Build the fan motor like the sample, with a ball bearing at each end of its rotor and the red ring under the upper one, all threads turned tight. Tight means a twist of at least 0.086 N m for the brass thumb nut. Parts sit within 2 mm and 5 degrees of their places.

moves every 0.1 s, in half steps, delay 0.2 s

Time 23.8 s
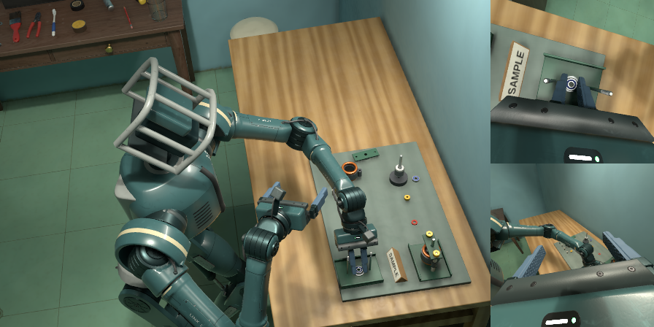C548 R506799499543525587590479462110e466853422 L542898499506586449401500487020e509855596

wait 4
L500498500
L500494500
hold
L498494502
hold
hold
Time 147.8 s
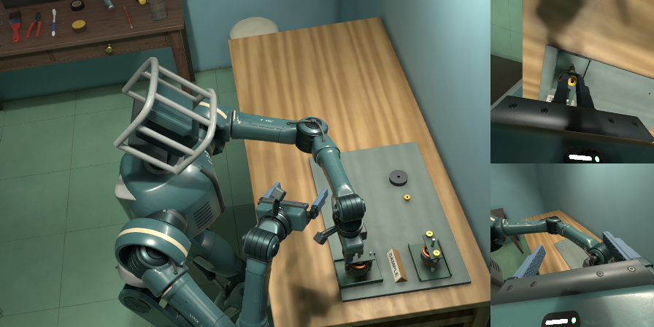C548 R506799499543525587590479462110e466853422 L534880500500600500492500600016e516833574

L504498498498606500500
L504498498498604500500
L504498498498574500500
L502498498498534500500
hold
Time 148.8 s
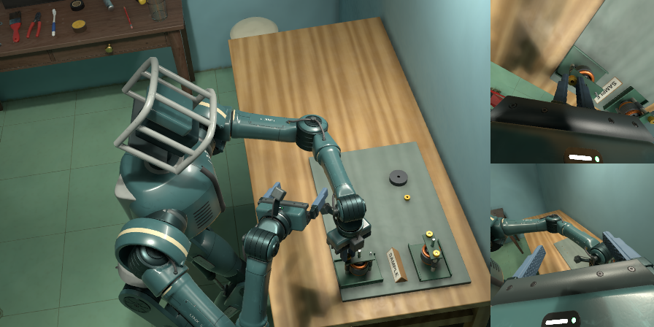C548 R506799499543525587590479462110e466853422 L534880501500600501586500551016e516831574

L500500500500396500500
L500500500500392500500
L498500500500392500500e498516500
L500500500500390500500
L500502500502392498500
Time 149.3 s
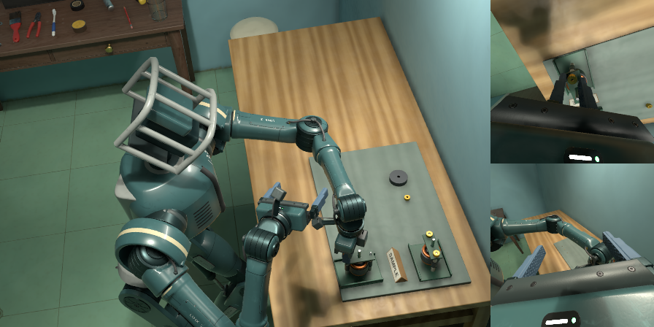C548 R506799499543525587590479462110e466853422 L534880500500600500531500595024e516832573

L500500500502392498500
L500500500502392500500
L500500500500392500500
L500500500500392500500
L498500500502392498500
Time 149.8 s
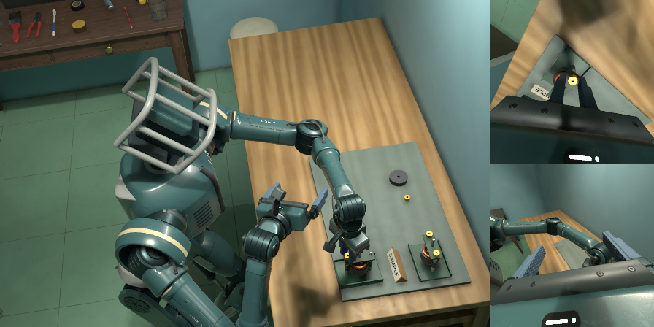C548 R506799499543525587590479462110e466853422 L534880500500600500437500578024e516835573

L500500500502392498500
L500500500500392498500e496518498
L500500500500392500500e498508500
L500502500500392500500e502494502
L500500500502390500500
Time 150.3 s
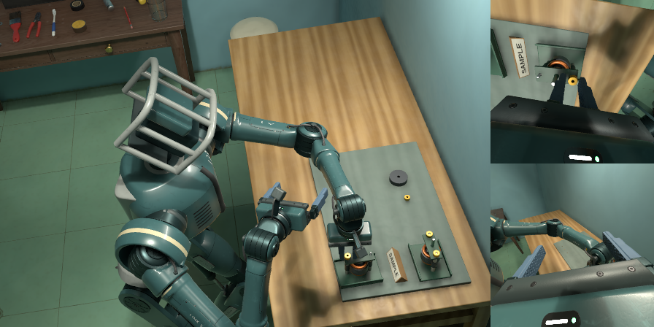C548 R506799499543525587590479462110e466853422 L534879500500600500401500490024e515838572

L500500502502392500500
L500500500502392498500
L500500500502392498500e500496500
L500500500500392498500
L500500500500392498500
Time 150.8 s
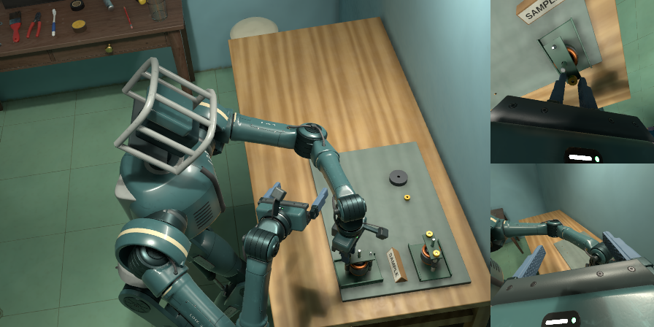C548 R506799499543525587590479462110e466853422 L534880500500600500454500411024e515838572

L498502500500392500500
L500498498500392500500e502494500
L502498500502390500500e504484500
L502500502502398500487
L498502500500438500500
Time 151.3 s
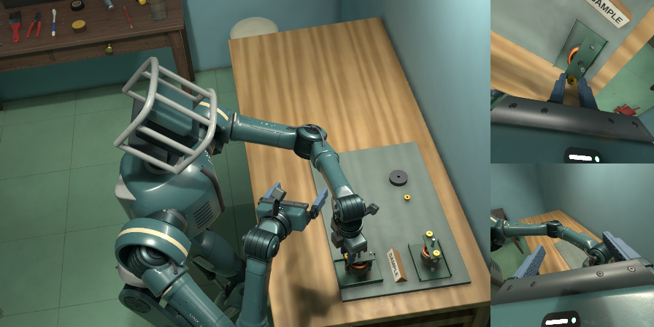C548 R506799499543525587590479462110e466853422 L534880500500600500549500413024e515838572

L498500500500488500500
L500500498500544500500
L500500498498586500500
L500500498498606502500
L500500498498610502490
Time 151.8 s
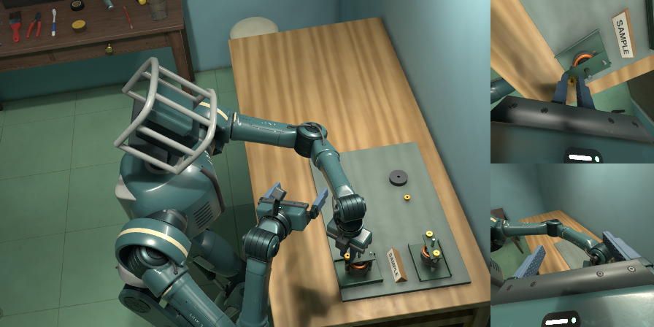C548 R506799499543525587590479462110e466853422 L534880501500600501576500435017e515837573

L500500498498608500500
L500498498498608500500
L500498500498608500500
L500498500498608500500
L500498500498608500500
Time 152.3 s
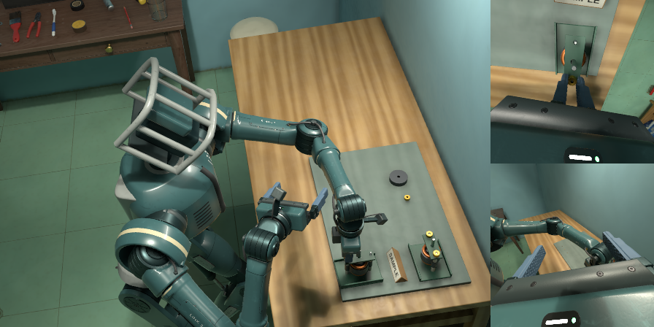C548 R506799499543525587590479462110e466853422 L534880500500600500488500401017e516834573

L500498500498608502500
L500498500500610502500
L500498502500608500500
L502498502498608500500
L502498502498608502500
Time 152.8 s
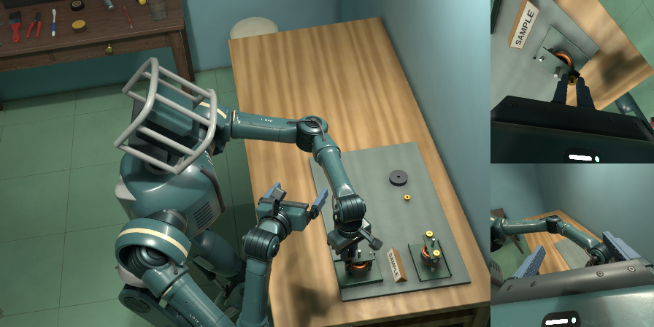C548 R506799499543525587590479462110e466853422 L534880500500600500410500456017e516832573

L502498502500608500500
L502498502500608500500
L504498502500610500500
L504498502500608500500
L504498500500608500500
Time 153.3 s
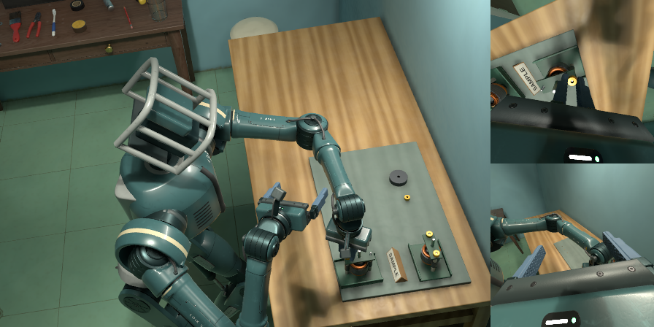C548 R506799499543525587590479462110e466853422 L534880500500600500414500551017e516830574

L504498500500608500500
L504498500498608500500
L504498500498608500500
L504498500498608500500
L504498500498608500500
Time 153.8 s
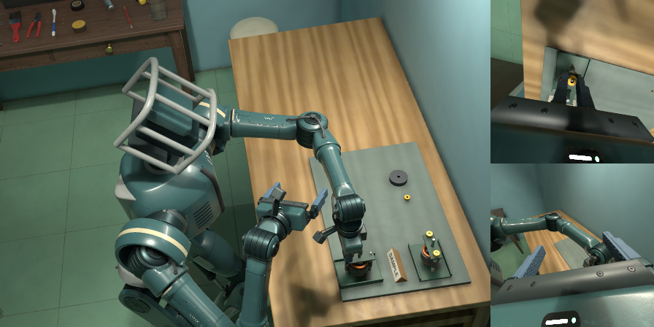C548 R506799499543525587590479462110e466853422 L534880500500600500487500599017e517829574

L504498498498608500500
L504498498498600500500
L504498498498564498500
L504498498498524498500
hold
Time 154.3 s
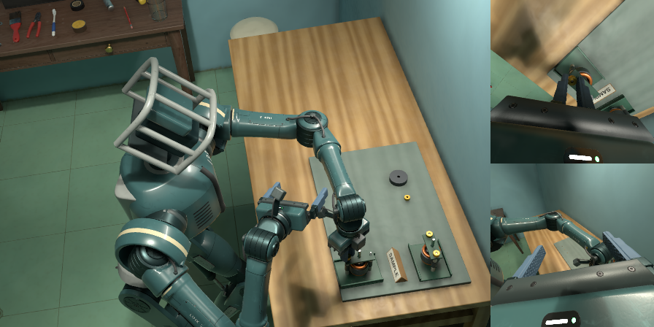C548 R506799499543525587590479462110e466853422 L534880501499600501581500559017e517828574

hold
L500500500500500500500
hold
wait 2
L502498498500496500510
L504498498500488500507
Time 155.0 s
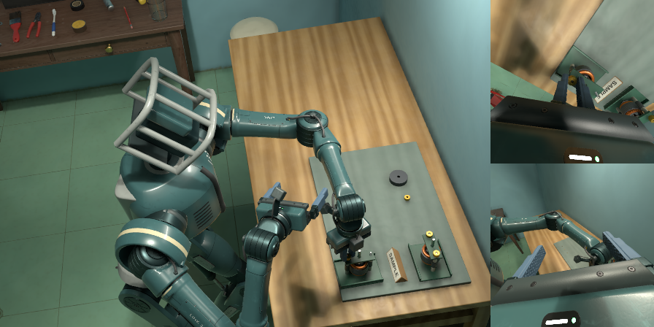C548 R506799499543525587590479462110e466853422 L534880501500600500587500549017e517827574

L504496498500452498500
L500500500500414498500
L498500500500396500500
L500500500500392500500
L500500500500392500500
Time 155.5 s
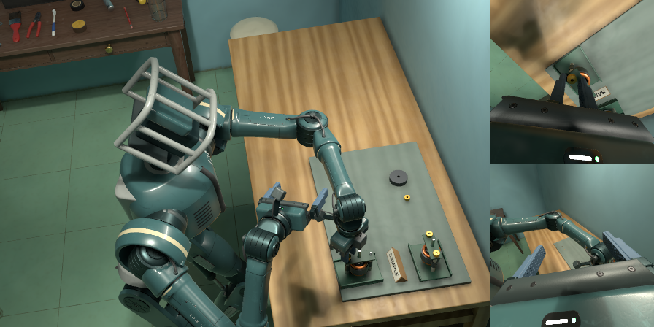C548 R506799499543525587590479462110e466853422 L534880500500600500558500581024e517827574

L500500500500392500500
L500500500500392500500
L500500500502392500500
L500500500502392500500
L500500500502392500500
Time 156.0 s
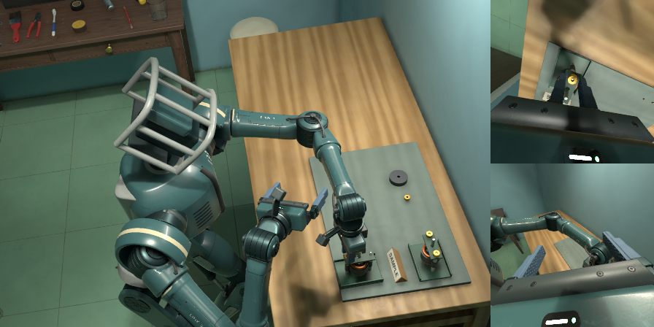C548 R506799499543525587590479462110e466853422 L534880500500600500464500593024e517828574

L500502500500392498500
L500502500500392498500
L500500500500392500500
L500500500502392500500
L500500500502392500500
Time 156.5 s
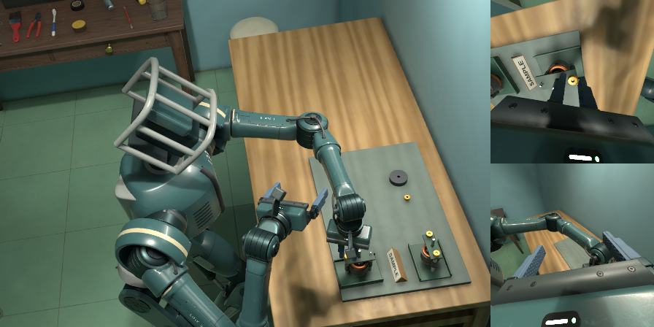C548 R506799499543525587590479462110e466853422 L534880500500600500402500521024e517829574

L500500500500392500500
L500500500500390498500
L500500500502390498500e498512498
L500500500502392500500
L500500500500392500500
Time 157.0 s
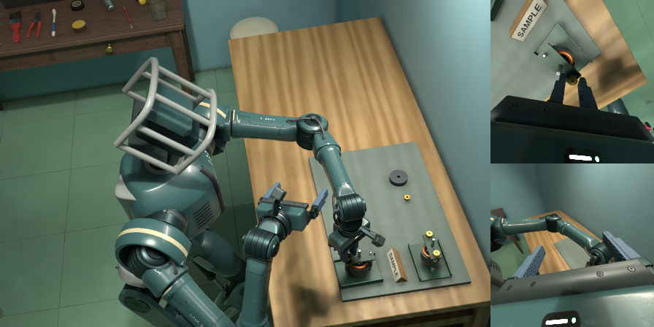C548 R506799499543525587590479462110e466853422 L534880500500600500423500436024e516830574

L500500500500392500500
L500500500502392500500
L500500500502392500500
L498500500502392498500
L498500502502392498500
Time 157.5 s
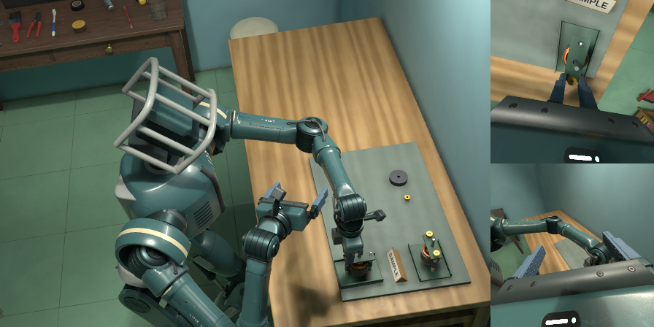C548 R506799499543525587590479462110e466853422 L534880500500600500521500402024e516833573

L500500500500400500487
L500500500500438500500
L500500500500486500500
L500500500500544500500
L500500500500586500500
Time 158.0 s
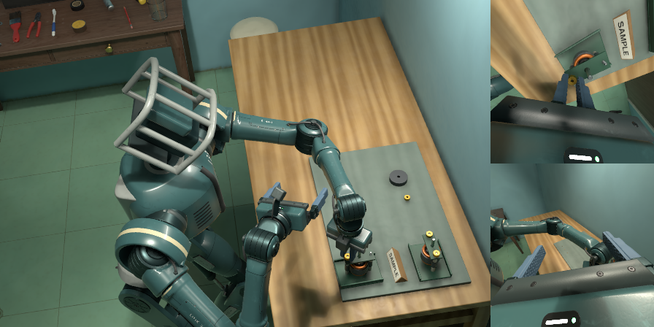C548 R506799499543525587590479462110e466853422 L534879500500600500583500444016e516835573

L500500500500604500493
L500500500498608502500
L500500500498610502504
L500500500498608500500
L500500500500608500500
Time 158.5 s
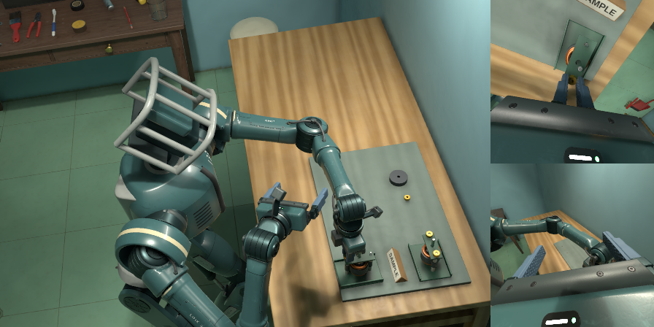C548 R506799499543525587590479462110e466853422 L534880500500600500516500401016e516833573

L500500500500608500500
L500500500498610500500
L502500500498610500500
L502500502500608502500
L502500502500608502500
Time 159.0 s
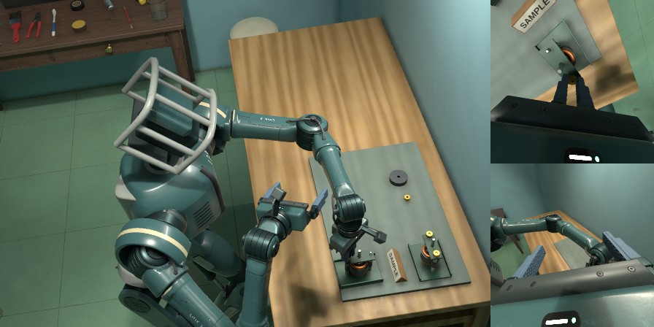C548 R506799499543525587590479462110e466853422 L534880500500600500426500433016e516831574

L502500502500608500500
L502498502498608500500
L502498502498608500500
L502498502500608500500
L502498502500608500500
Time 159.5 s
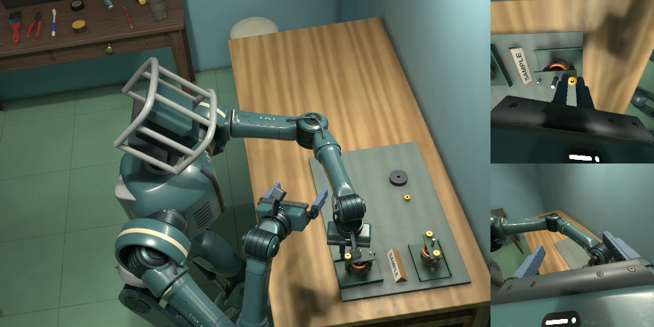C548 R506799499543525587590479462110e466853422 L534880500500600500403500525016e517829574

L502498500500608500500
L504498500500608500500
L504498500498608500500
L504498500498608500500
L504498500498608500500
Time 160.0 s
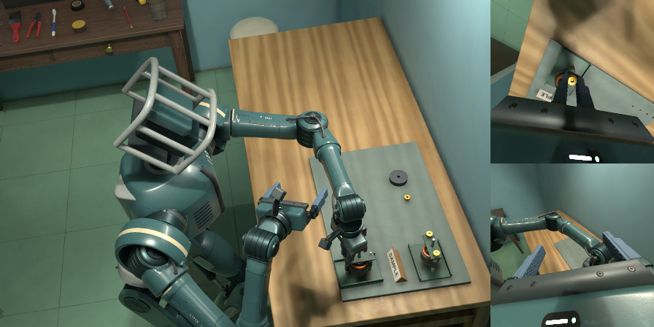C548 R506799499543525587590479462110e466853422 L534880500500600500468500595016e517828574

L504498500498608498500
L504498500498608498500
L504498500498608500500
L504498500500602500500
L504498500500564498500
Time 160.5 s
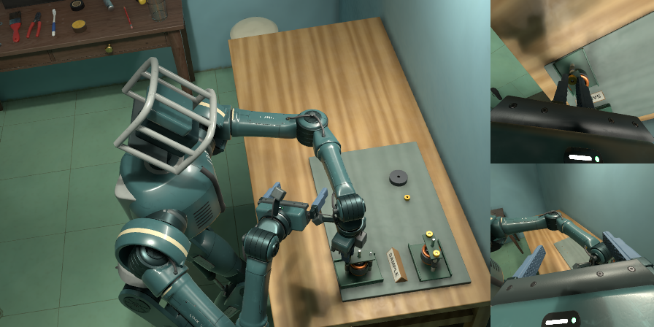C548 R506799499543525587590479462110e466853422 L534880500500600500562500578016e517827574

L502498498500524498500
hold
hold
L502498498500496500510
L502498500500488500508
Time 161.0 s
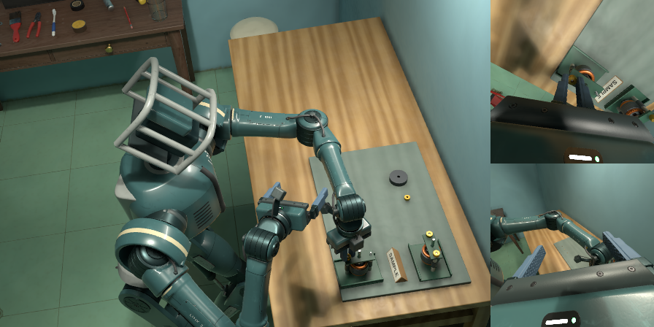C548 R506799499543525587590479462110e466853422 L534880501500600500587500548016e517827574

L502498498500452498500
L502500500500414498500
L500500500500394500500
L500500500500392500500
L500500500500392500500
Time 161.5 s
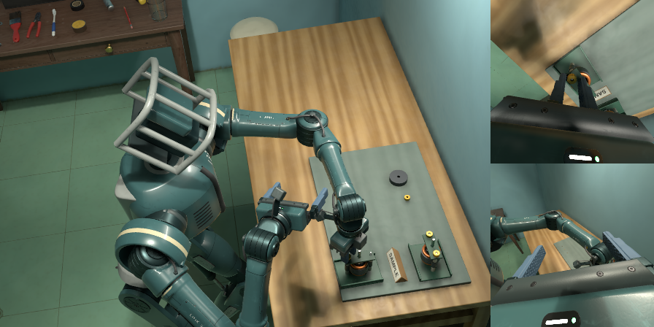C548 R506799499543525587590479462110e466853422 L534880500500600500559500581024e517827574

L500500500500392500500
L500500500502392500500e498510502
L500500500502392500500
L500500500500392498500
L500502500500390498500
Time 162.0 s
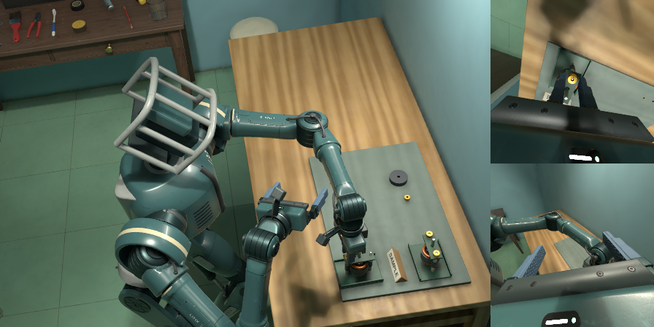C548 R506799499543525587590479462110e466853422 L534879500500600500465500594024e517828574

L500500500502390500500
L500500500502392500500
L500500500500392500500
L500500500500392498500
L500500500500392498500
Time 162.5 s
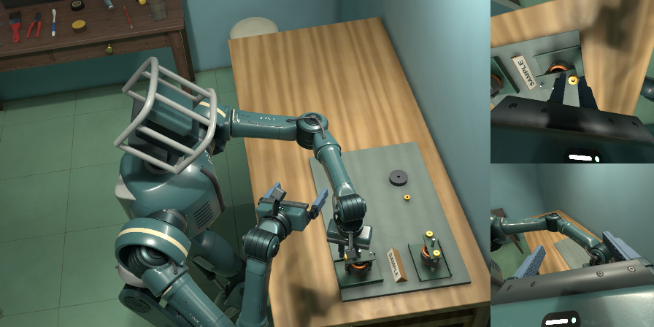C548 R506799499543525587590479462110e466853422 L534880500500600500402500521024e516829574

L498500500500392500500
L500500500500392500500
L500500500502392500500
L500500500502390500500
L500500500502390500500
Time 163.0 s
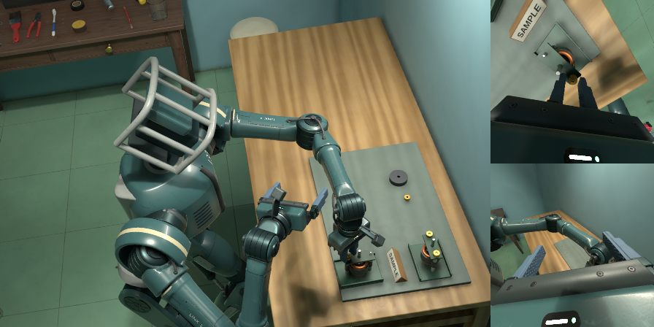C548 R506799499543525587590479462110e466853422 L534880500500600500422500437024e516831574

L500500500500392500500
L500500500500392498500
L500500500502392498500
L500500500502392500500e498514496
L500502500500392500500
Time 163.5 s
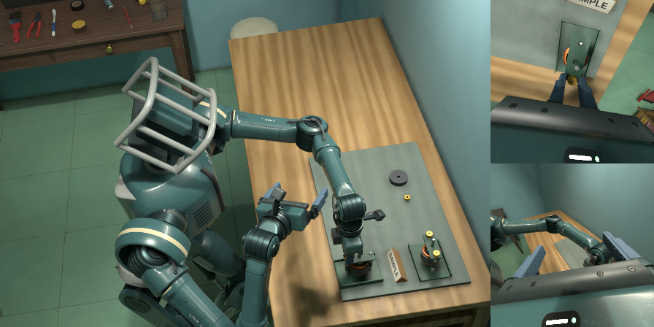C548 R506799499543525587590479462110e466853422 L534880500500600500521500402024e516832574

L500502500500400500487
L500498500500438500500
L500500500500486500500
L500500500500544500500
L500500500500586500500
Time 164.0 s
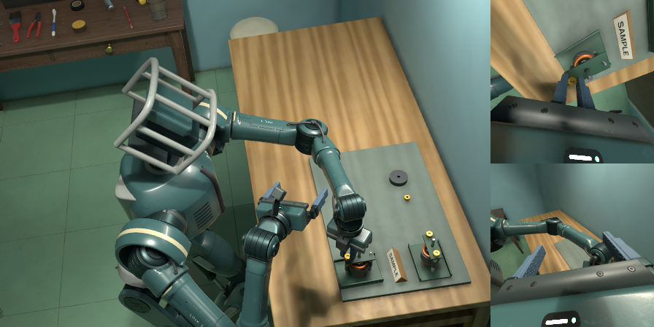C548 R506799499543525587590479462110e466853422 L534880500500600500583500444017e516835573

L500500500500604500500
L500500500498608500490
L500500500498608502500
L500498500500608500500
L500498500500608500500
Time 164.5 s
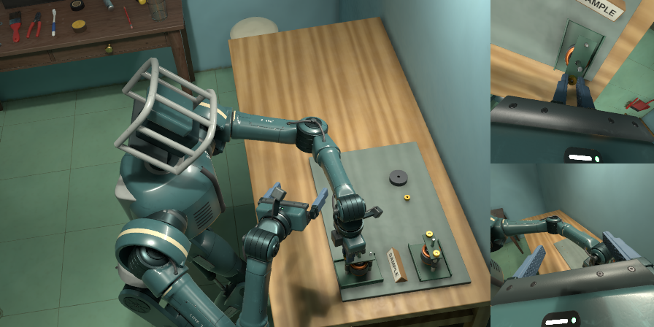C548 R506799499543525587590479462110e466853422 L534880500500600500516500401017e516833573

L500498500498610500500
L500498502498610502500
L500498502500608502500
L500498502500608500500
L502498502498608500500
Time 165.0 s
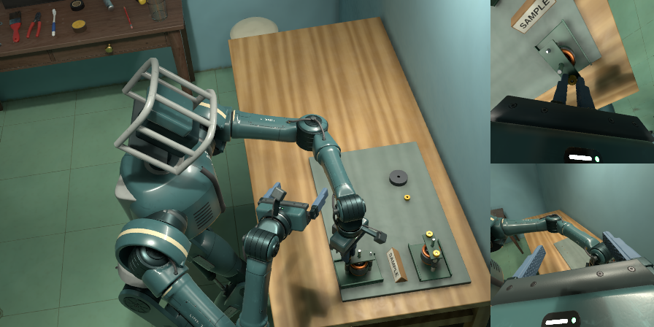C548 R506799499543525587590479462110e466853422 L534880500500600500426500433017e516831574

L502498502500608500500
L502498502500608500500
L502498502500608500500
L502498502500608500500
L504498502500608500500
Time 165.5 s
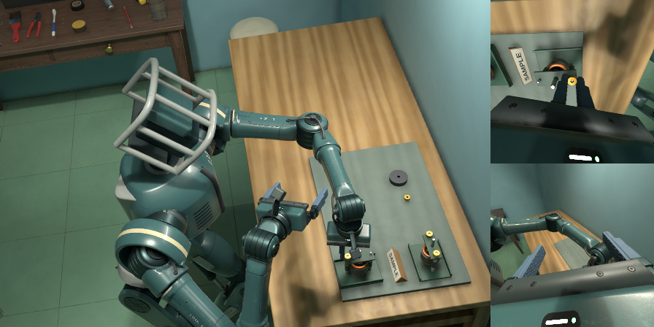C548 R506799499543525587590479462110e466853422 L534880500500600500403500525017e517830574

L504498502500608500500
L504498502500608500500
L504498500500608500500
L504498500500608500500
L504498500498608500500
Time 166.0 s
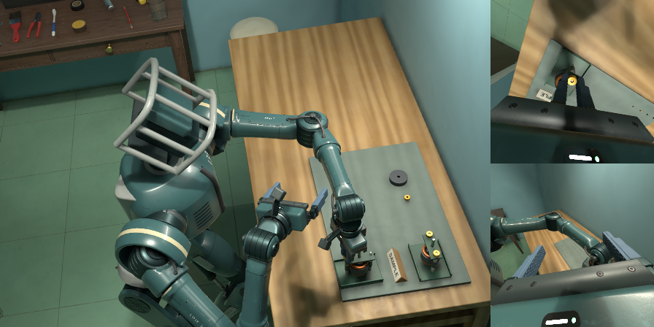C548 R506799499543525587590479462110e466853422 L534880500500600500468500595017e517828574

L506498500498608500500
L504498500498608500500
L504498498498608500500
L504498498498602500500
L504498498498564500500
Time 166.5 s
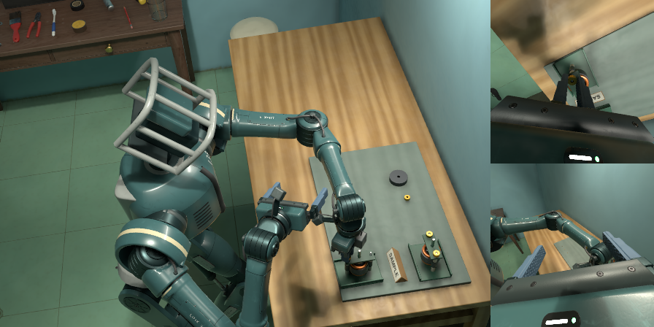C548 R506799499543525587590479462110e466853422 L534880501499600500562500578017e517827574

L504498498498524498500
hold
hold
L500500500500500500500
hold
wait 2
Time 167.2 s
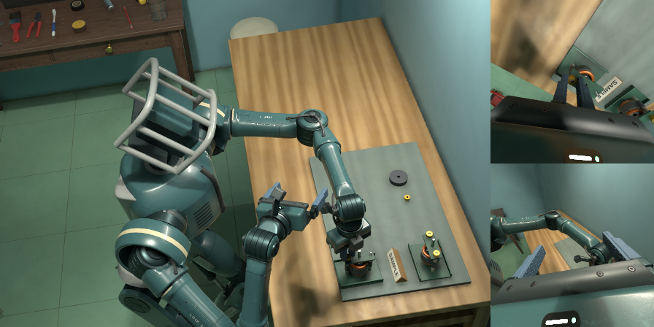C548 R506799499543525587590479462110e466853422 L534880501500600500588500548017e517827574

L502498498500496500510
L504498498500488500507
L502498498500452500500
L500498500500414498500
L500500500500396498500
L500500500500392500500
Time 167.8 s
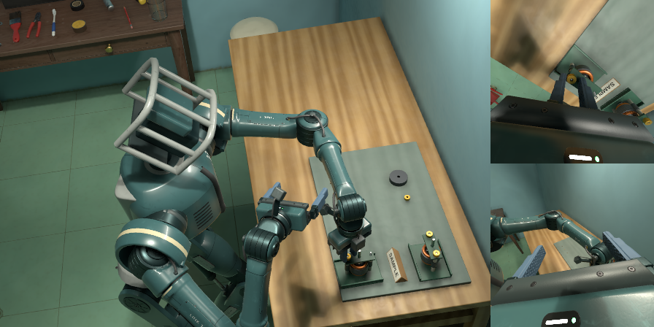C548 R506799499543525587590479462110e466853422 L534880500500600500579500561024e517827574

L500502500500390500500
L500500500502392500500
L500500500502392500500
L500500500500392500500
L500500500500390500500
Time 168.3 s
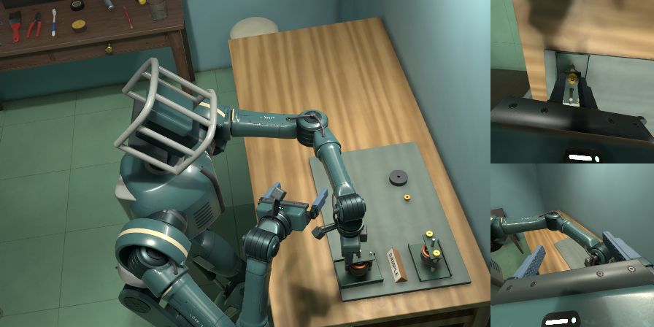C548 R506799499543525587590479462110e466853422 L534880500500600500494500600024e517827574

L500500500500390500500
L500500500500392498500
L500500500502392498500
L500500500502392500500
L500500500500392500500
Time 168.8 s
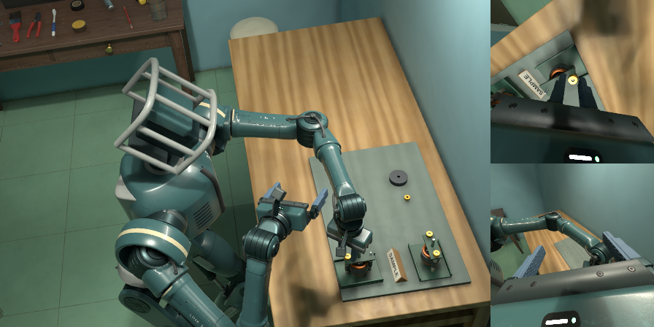C548 R506799499543525587590479462110e466853422 L534880500500600500413500549024e517828574

L500500500500392498500
L500500500500392500500
L498500500500392500500
L500500500502390500500
L500500500502392500500
